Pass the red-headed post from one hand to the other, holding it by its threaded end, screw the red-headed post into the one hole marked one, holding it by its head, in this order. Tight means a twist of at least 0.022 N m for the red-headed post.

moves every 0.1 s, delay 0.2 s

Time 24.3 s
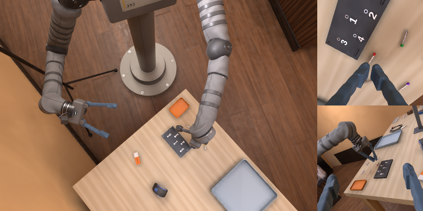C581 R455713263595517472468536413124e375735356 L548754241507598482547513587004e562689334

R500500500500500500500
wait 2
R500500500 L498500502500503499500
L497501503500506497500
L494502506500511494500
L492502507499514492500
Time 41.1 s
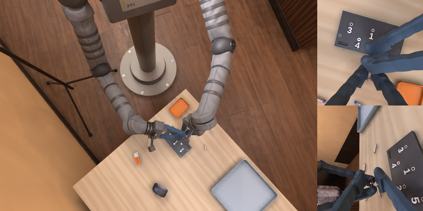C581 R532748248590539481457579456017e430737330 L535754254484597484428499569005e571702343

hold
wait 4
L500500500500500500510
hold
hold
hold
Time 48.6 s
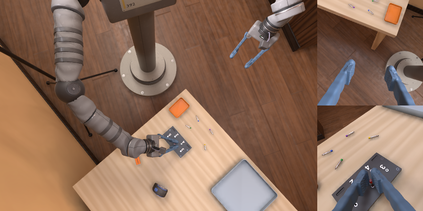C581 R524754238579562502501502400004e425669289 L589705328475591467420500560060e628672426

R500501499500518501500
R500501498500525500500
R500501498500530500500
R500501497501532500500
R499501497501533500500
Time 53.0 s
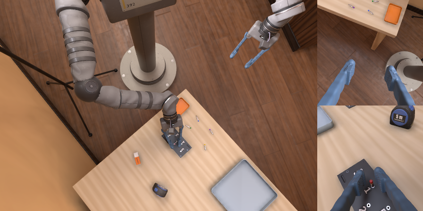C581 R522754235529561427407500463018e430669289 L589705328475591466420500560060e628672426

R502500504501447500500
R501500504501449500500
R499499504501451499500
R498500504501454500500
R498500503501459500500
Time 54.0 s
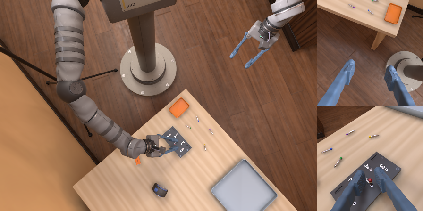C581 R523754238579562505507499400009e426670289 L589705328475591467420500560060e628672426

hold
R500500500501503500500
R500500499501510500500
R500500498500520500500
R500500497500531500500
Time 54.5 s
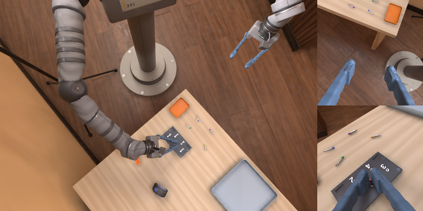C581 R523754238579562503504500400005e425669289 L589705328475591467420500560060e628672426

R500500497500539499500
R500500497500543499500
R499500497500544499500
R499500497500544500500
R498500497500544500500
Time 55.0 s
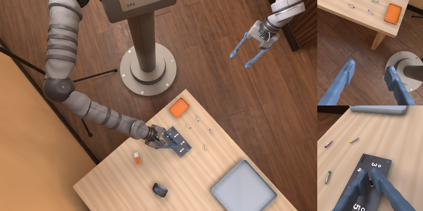C581 R523754237569561461451500413005e417664288 L589705328475591467420500560060e628672426

R498500498500545500500
R498500498500545500500
R498500498500545501500e555517505
R498500498500545501500e561518509
R498500499500545500500e565520514
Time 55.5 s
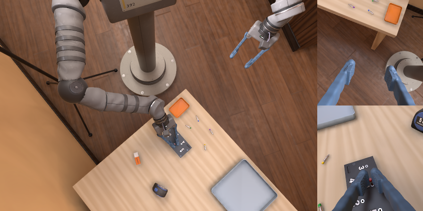C581 R522754236531561428408500461005e432669289 L589705328475591467420500560060e628672426

R498500499500545500500
R498500499500545500500
R498500500500543500500
R498500501499537500500
R499500501499527500512
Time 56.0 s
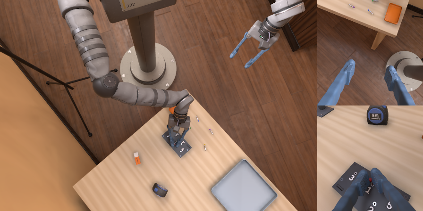C581 R521754236480562424403500525005e459678298 L589705328475591467420500560060e628672426

R499500501499516500500
R500500500
hold
R501500499500496500500
R501500499500488500500
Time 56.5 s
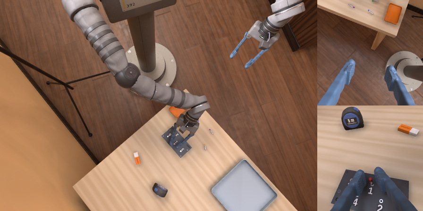C581 R520754236462562431413500549018e472683306 L589705328475591467420500560060e628672426

R501500498500477500500e459483473
R502501499500465499500e441477467
R502501499500456499500e429473466
R502501501501451500500e424473471
R503501501501449500500e425474478
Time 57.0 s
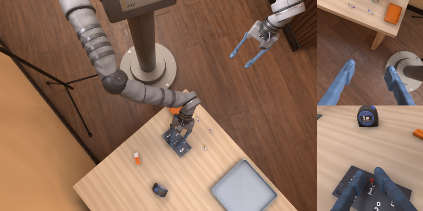C581 R521754235489561422401500515018e455676295 L589705328475591466420500560060e628672426

R504500502501448500500e428475484
R504500503501447500500e433477490
R504500504500447500500e441479495
R503500504500447499500
R502500504501448499500
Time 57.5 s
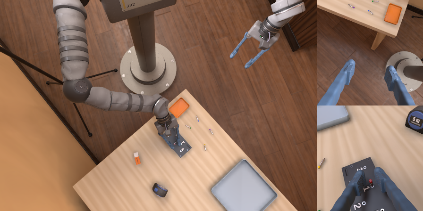C581 R523754236544562435417499444018e427666288 L589705328475591466420500560060e628672426

R501500503501449500500
R500500504500451500500
R499500503500454500500
R498500503500459500500
R498500503501466500500
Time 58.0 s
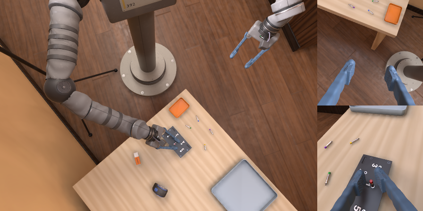C581 R524754237576561480475500403018e418666288 L589705328475591467420500560060e628672426

R498500502501477500500
hold
hold
hold
hold
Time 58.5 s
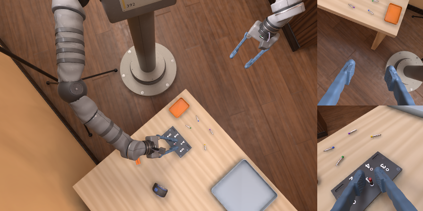C581 R523754238579562506507500400018e425672289 L589705328475591467420500560060e628672426

R500500500500500500482
hold
hold
hold
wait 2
R500500500500501500500
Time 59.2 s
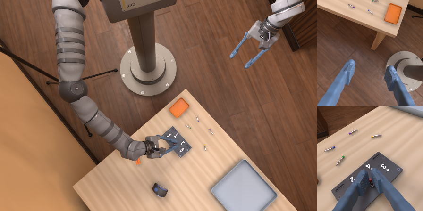C581 R523754238579562506508500400004e425672289 L589705328475591467420500560060e628672426

R500500499500508500500
R500500499500516500500
R501501498500527500500
R501500497500536500500
R500500497500542499500
R499500497500544499500e501487499
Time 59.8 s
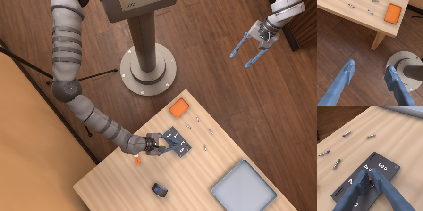C581 R523754238578562489486500401005e418666289 L589705328475591467420500560060e628672426

R499500497500544499500e513495499
R499500497500544500500e524502499
R499500498500545501500e534509500
R498500498500545501500e543514502
R498500498500545500500e550518504
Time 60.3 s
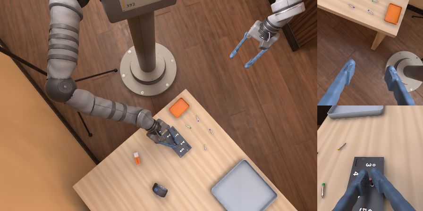C581 R523754236556561444429500429005e423664288 L589705328475591467420500560060e628672426

R498500498500545500500e556520508
R498500499500545500500e561522512
R498500499500545500500e565523517
R498500499500545500500
R498500500499544500500
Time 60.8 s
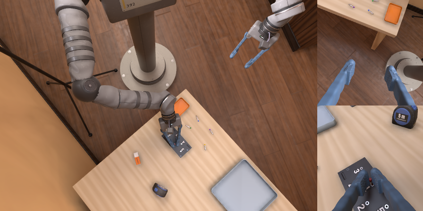C581 R522754236510562422401500488005e446672292 L589705328475591467420500560060e628672426

R498500500499539500500
R499500501499532500512
R499500501500520500500
R500500501500510500500
R500500500
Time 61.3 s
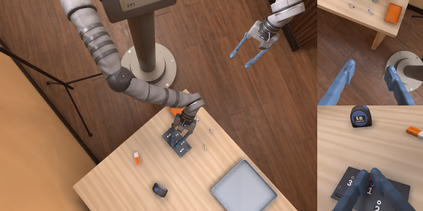C581 R520754236465562429410500544005e470682304 L589705328475591467420500560060e628672426

hold
R501500499500492499500
R502500499500482500500
R501500498500468500500e447478468
R502501499500458500500e434474466
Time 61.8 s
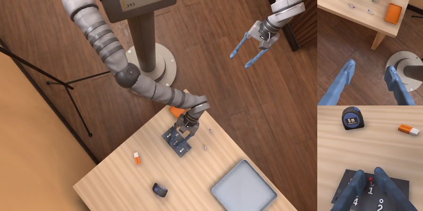C581 R521754236465562429410500544018e468681302 L589705328475591467420500560060e628672426

R502501500500452500500e426471468
R503501501501450499500e425473475
R504500502501449499500e427475482
R504500502501448500500e431476488
R504500503500448500500e438478493
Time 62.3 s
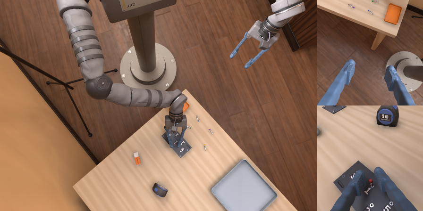C581 R522754235513561422401500484018e439670290 L589705328475591466420500560060e628672426

R503500504500447500500
R503500504501448500500
R501499504501449500500
R501500504501450500500
R499500503500452500500
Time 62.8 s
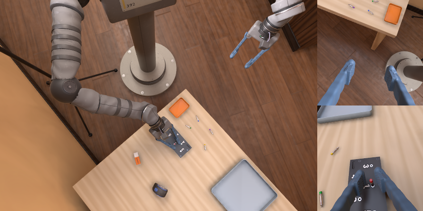C581 R524754237562562451439499421018e419663288 L589705328475591466420500560060e628672426

R498500503500456500500
R498500502501463500500
R499500502501473500482
R499500501501485499500
hold
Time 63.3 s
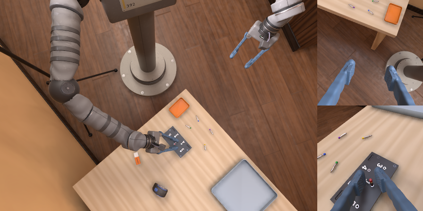C581 R523754238578562498498499400018e423670289 L589705328475591467420500560060e628672426

hold
R501499501500499500500
hold
R501500500500504500500
R500499499500512500500
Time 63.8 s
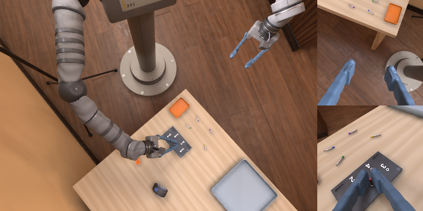C581 R523754238579561506507500400005e425672289 L589705328475591467420500560060e628672426

R501500498500523500500
R501500498500533500500
R500499497500540500500
R500499497500543499500e498481499
R499499497500544499500e511489499
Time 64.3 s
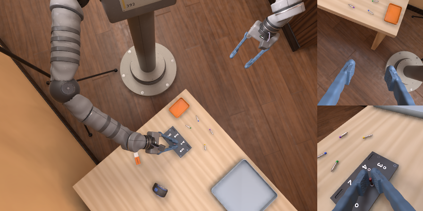C581 R523755238577562483479499402005e417666289 L589705328475591467420500560060e628672426

R499499497501545500500e522497499
R499499497501545500500e533503499
R498500497501545501500
R498500498500545500500
R498500498500545501500
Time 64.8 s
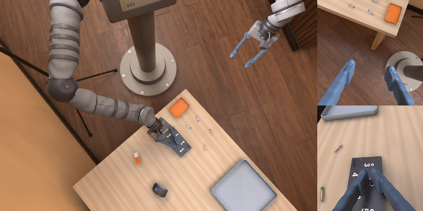C581 R523754237551561440424501435005e426664288 L589705328475591467420500560060e628672426

R498500498499545501500
R498500498500545501500
R497500499499545500500
R497500499499545500500
R498500500499541500500
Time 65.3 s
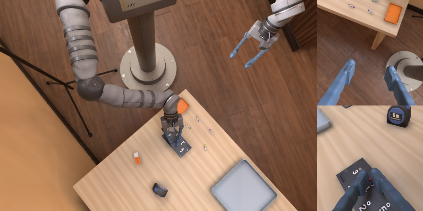C581 R521754236503562422400500496005e450673293 L589705328475591467420500560060e628672426

R498500500500535500500
R498500500499525500512
R499500500499514499500
hold
hold
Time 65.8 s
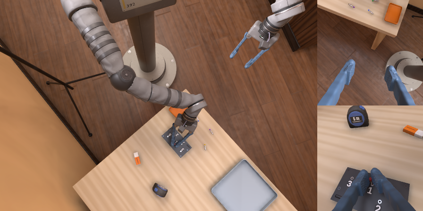C581 R520754236463562430411499546005e471682305 L589705328475591467420500560060e628672426

R500501500500500500500
hold
R500500500500495500500e493493494
R501500499500486500500
R501500498500474500500
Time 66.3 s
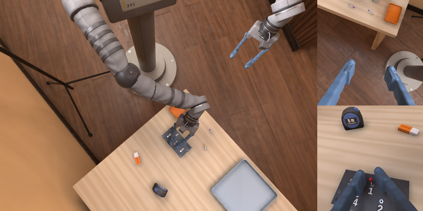C581 R521754236463561430412500547018e471682305 L589705328475591467420500560060e628672426

R502500498500463500500
R503500500501455500500
R503500501501451500500e426472472
R503500502501449500500e427472479
R504500503501448500500e430474485
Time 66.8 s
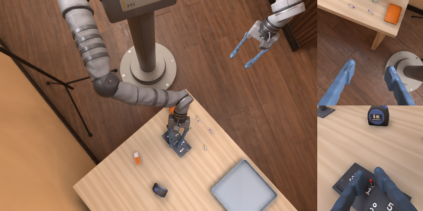C581 R521754235502561421400500497018e448673292 L589705328475591466420500560060e628672426

R504500503501447500500e435477491
R504500503501447499500e443481496
R503500504500448499500
R502500504500449499500
R501500504500450500500
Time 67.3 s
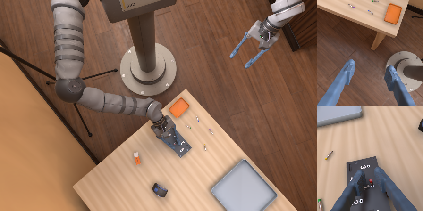C581 R523754236555561444429500430018e423663288 L589705328475591466420500560060e628672426

R500500503500451500500
R499500503500454500500
R498500503501460500500
R498500502501468500500
R498500502501480500500
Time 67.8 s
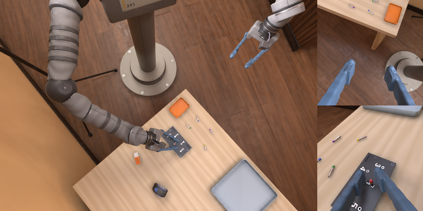C581 R524754238578562491489499401018e419669289 L589705328475591467420500560060e628672426

R499500501500490500500
hold
hold
hold
R500500500500500500482
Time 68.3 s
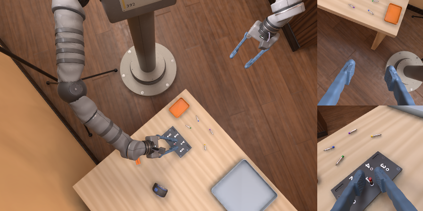C581 R523754238578562506507500400018e424672289 L589705328475591467420500560060e628672426

hold
hold
hold
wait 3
R501500500500505500500
R501500499500513500500e486488499
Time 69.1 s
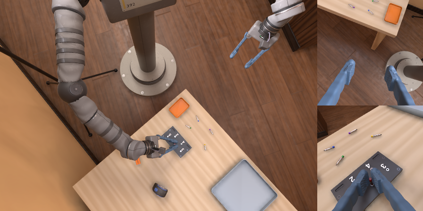C581 R523754238578562506507500400004e425672289 L589705328475591467420500560060e628672426

R501500499500524500500e479481499
R501500498501534499500
R501499497501540499500
R500499497501543499500
R500499497500544500500
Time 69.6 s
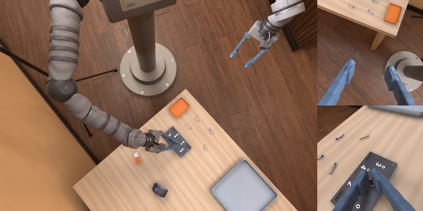C581 R523755237576562478472500404005e417665289 L589705328475591467420500560060e628672426

R499499497500545500500e523497499
R499499497500545500500e527513500
R498499498500545500500e533522501
R498499498500545500500
R498500498500545501500
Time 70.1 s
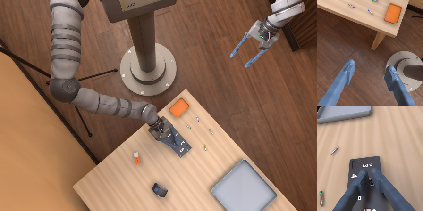C581 R522754236546561436419501442005e425666288 L589705328475591467420500560060e628672426

R498500498500545500500
R498500499500545500500
R498500499500545500500
R498500499499545500500e572523528
R498500500499541500500
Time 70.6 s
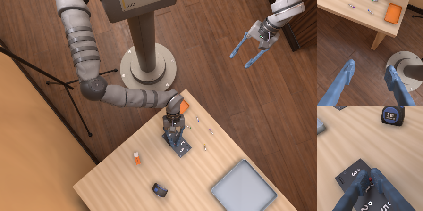C581 R521754236497562422400500503005e449676293 L589705328475591467420500560060e628672426

R498500500499534500512
R499500501500524500500
hold
R500500500
hold
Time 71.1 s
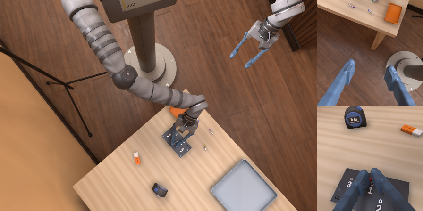C581 R520754236462562431412499547005e471683305 L589705328475591467420500560060e628672426

hold
hold
R500500499499495500500
R501500499500486500500
R502500498500473500500
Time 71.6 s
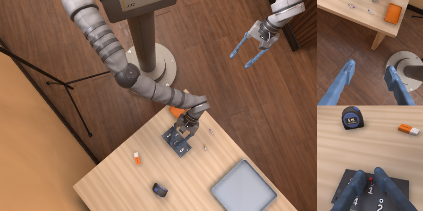C581 R521754236463562431412500547018e471683305 L589705328475591467420500560060e628672426

R502500499500461500500e436476465
R502500500500454500500
R503501501501450499500
R503501502501449500500
R504500502501448500500
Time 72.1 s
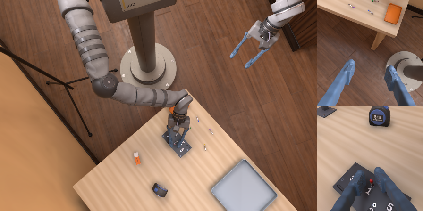C581 R522754236503561421400500496018e446674292 L589705328475591466420500560060e628672426

R504500503501448500500e436475492
R504500504501447499500e446477496
R503500504501447499500
R502500504500448499500
R500500504500450500500
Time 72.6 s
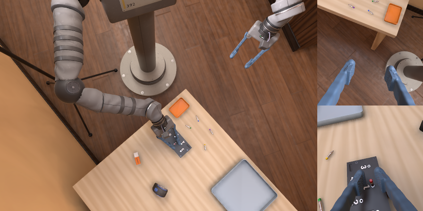C581 R523754236556561445430500429018e422665288 L589705328475591466420500560060e628672426

R499501504500452500500
R499500504501455500500
R498500503501460500500
R498500502501469500482
R499500502500481500500
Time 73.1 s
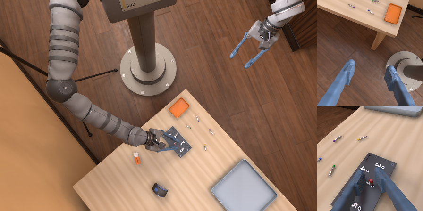C581 R524754238578561492491500400018e420668289 L589705328475591467420500560060e628672426

hold
hold
hold
hold
R500500500500502500500e499495499
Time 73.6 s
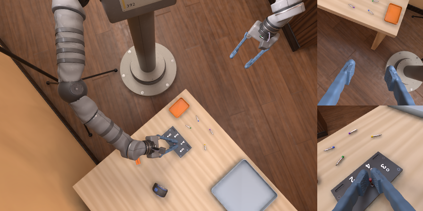C581 R523754238579562506507500400004e425672289 L589705328475591467420500560060e628672426

R500499499501510500500
R500500499500519500500
R500500498500530500500
R500499498500538500500
R500499497501542500500
R499499497501544499500e503491499
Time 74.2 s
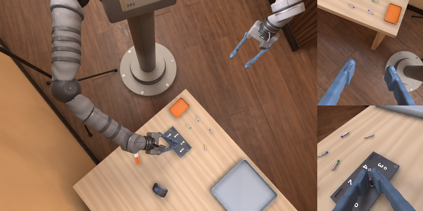C581 R523755238577562486483499402004e418666288 L589705328475591467420500560060e628672426

R499499497500544500500e514500499
R498500498500545500500e525507499
R498500498500545501500e536511500
R498500498500545500500e545516502
R498500498500544500500
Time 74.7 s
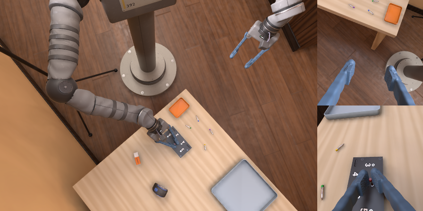C581 R523754237557561446431500428005e421664288 L589705328475591467420500560060e628672426

R498500499500545500500
R497500499500545500500
R497500499500545500500
R497500499500545500500e570523525
R498500500500543500500
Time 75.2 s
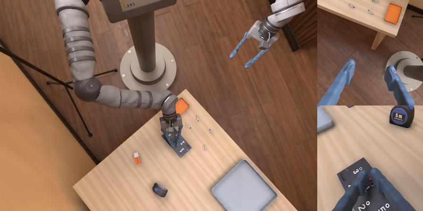C581 R521754236507562422400500492005e447674292 L589705328475591467420500560060e628672426

R498500501499537500500
R498500501499529500512
R499500501499517500500
hold
hold
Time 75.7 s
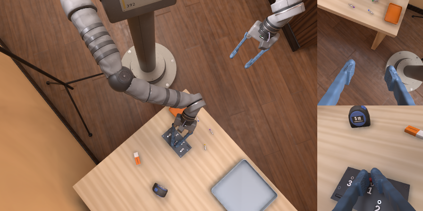C581 R520754236465562430411500545005e471682305 L589705328475591467420500560060e628672426

hold
R500500500500500500500
R500500499500498500500
R501500499500489500500
R502500498500478500500
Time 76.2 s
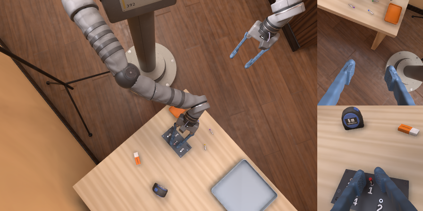C581 R520754237462561431412500548018e471683305 L589705328475591467420500560060e628672426

R502501498500465500500
R502501499500457500500e431474466
R503501500501451500500e426471470
R503500502501449500500e425471477
R503500503501448500500e427474484
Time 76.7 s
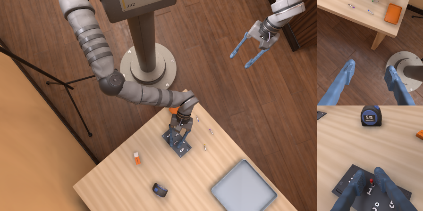C581 R521754235493561421400500509018e449675293 L589705328475591466420500560060e628672426

R504500503501448499500e433476490
R504500504501448499500
R503500504501448500500
R502500504501448500500
R501500504500449500500
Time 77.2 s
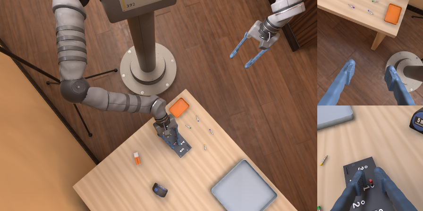C581 R523754236548561437421500439018e423665288 L589705328475591466420500560060e628672426

R500500504501451500500
R499500504501453500500
R498500503501458500500
R498501503500464500500
R498500502500476499500
